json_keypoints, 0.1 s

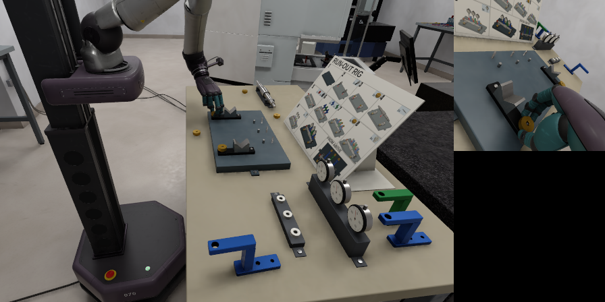R 400 -12 910, 5 -13 -99, 34 -93 14, 19, tips 16 31 125, 25 64 125, 6 65 126, -10 41 59, -20 36 58. Base. Camera 236 -910 1331, 20 81 -55, 98 -21 4
{"arm": {"points": [393.9, 3.6, 1029.0, 393.1, 6.3, 907.5, 406.3, -29.8, 912.8], "thumb": [16.1, 30.9, 124.5], "index": [24.7, 64.5, 125.2], "middle": [6.4, 64.9, 125.6], "ring": [-9.8, 40.5, 58.6], "little": [-19.9, 36.4, 57.7]}, "base": [0.0, 0.0, 0.000]}

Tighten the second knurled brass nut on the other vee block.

{"arm": {"points": [394.6, 4.2, 1029.6, 396.6, -0.5, 909.1, 404.6, -22.2, 912.4], "thumb": [18.6, 62.3, 111.4], "index": [21.8, 48.7, 119.4], "middle": [5.8, 48.7, 118.4], "ring": [-10.0, 40.3, 58.4], "little": [-18.3, 35.3, 60.2]}, "base": [0.0, 0.1, 0.000]}
